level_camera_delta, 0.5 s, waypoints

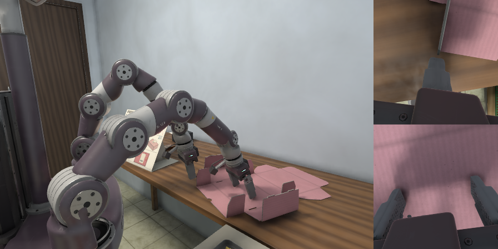R 209 427 791, 32 94 13, 38 0 -93, 94. L 9 391 845, 19 98 8, 38 0 -93, 0. Base. Camera 446, -1 20 98, 100 3 0

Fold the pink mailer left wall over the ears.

R499507499500500501500 L551467521500499500501 B500500500
